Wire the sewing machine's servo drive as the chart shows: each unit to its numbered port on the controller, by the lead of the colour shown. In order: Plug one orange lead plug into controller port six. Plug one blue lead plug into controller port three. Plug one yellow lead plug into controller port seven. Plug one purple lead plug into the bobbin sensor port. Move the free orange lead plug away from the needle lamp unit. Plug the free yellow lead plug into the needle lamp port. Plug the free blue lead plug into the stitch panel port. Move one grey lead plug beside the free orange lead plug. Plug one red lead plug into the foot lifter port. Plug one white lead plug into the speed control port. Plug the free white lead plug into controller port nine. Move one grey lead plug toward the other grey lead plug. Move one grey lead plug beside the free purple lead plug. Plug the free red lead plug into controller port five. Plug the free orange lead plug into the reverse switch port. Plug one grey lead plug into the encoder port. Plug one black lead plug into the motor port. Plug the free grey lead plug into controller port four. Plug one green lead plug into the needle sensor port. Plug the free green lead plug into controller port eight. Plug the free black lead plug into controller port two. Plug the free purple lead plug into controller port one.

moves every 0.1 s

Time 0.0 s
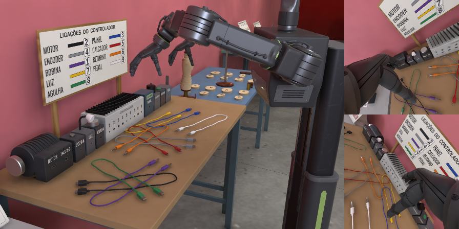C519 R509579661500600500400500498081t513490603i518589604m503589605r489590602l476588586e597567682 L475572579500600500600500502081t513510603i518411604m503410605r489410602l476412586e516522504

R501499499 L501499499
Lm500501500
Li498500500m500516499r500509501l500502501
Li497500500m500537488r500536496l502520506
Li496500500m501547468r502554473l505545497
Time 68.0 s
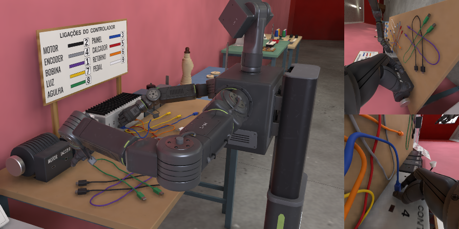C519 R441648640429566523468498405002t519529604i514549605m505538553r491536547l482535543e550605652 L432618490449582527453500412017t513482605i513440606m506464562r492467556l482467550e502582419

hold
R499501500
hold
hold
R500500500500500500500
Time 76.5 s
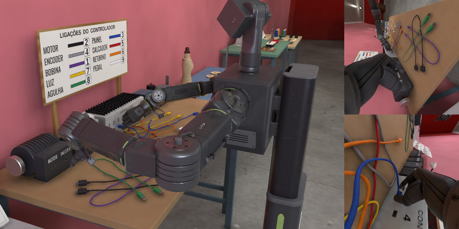C519 R447648637434571525462497408014t513521604i513558606m505537560r492534552l482533547e555601655 L431618490449582527453500412017t513482605i513440606m506464562r492467556l482467550e502583419

Rt500498500r500500502l500500501
Ri500499500m500500501l500500501
R503497499r500500502l500500501
R504493499l501500503
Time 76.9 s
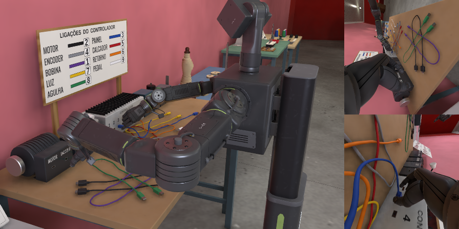C519 R447648637434571525462497408017t513519604i513560605m505536562r492534554l482533548e555601655 L431618490449582527453500412017t513482605i513440606m506464562r492467556l482467550e502583419

R510485497
R517476494l500500501
R529467488
R539462483
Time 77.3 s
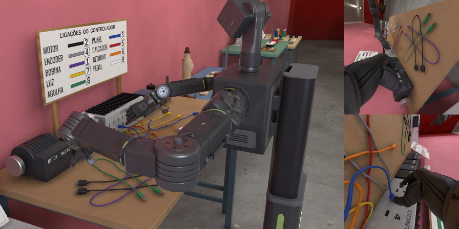C519 R451642635434571525462497408017t513519604i513560605m505537562r492534555l482533550e560597658 L431619490449582527453500412017t513482605i513440606m506464562r492467556l482467550e502583419

R544462484500502500500
R544466489500505500500l500500501
R536476501500510500500
R526487514499515500500
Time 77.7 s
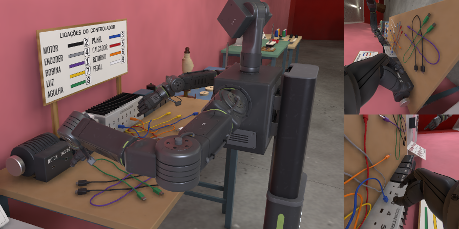C519 R466630632436570531455498411017t513519604i513560605m505537562r492534555l482533550e573591661 L431618490449582527453500412017t513482605i513440606m506464562r492467556l482467550e502582419

R518496525499520500500
R514501531499523500500
R512502533500524500500
R512502534500524500500
